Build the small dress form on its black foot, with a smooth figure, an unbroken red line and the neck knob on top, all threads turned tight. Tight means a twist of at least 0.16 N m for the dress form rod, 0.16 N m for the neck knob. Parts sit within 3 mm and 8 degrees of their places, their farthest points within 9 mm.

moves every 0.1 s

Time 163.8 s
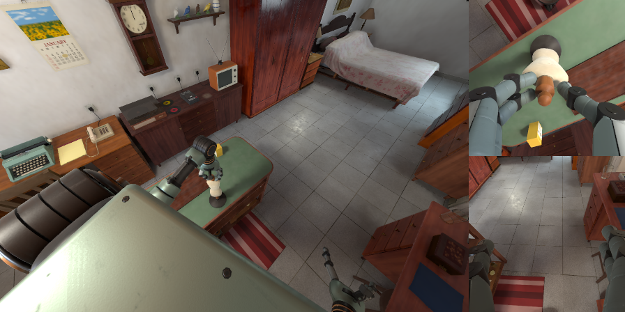C551 R592665259558550564573503432126t500425646i512574647m488574647e517607160 L467671353500600500403500475025t500522645i512480646m488480646e420626291 E530552

L498502499500440500500
L498501500500442500500
L499501500500442500500
L500502500500442500500
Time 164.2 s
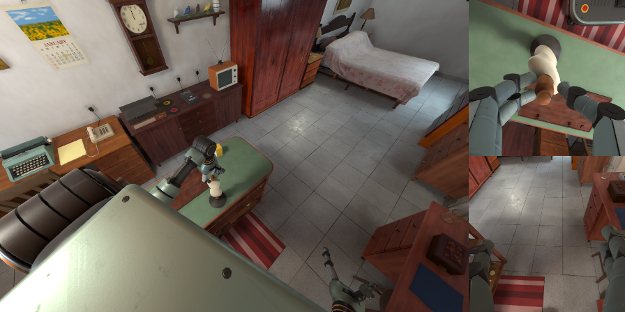C551 R592665259558550564573503432126t500425646i512574647m488574647e517607160 L468671353500600499453499412025t500522645i512480646m488480646e420626290 E530552

L500502500500441500500
L499502500500440500500
L499501500500442500500
L499502500500442500500
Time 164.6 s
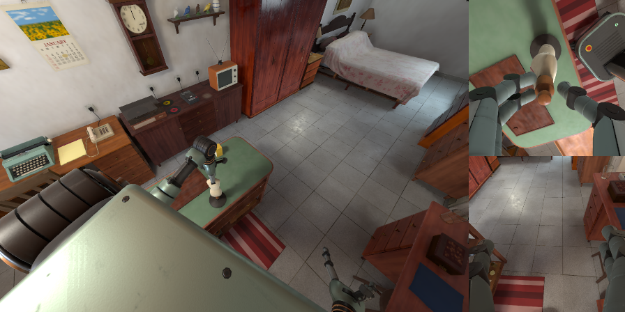C551 R592665259558550564573503432126t500425646i512574647m488574647e517607160 L468671353500600499535499406025t500522645i512480646m488480646e420626290 E530552

L500502501501441500500
L499502501501442500500
L499501501500442500500
L498502502500441500500
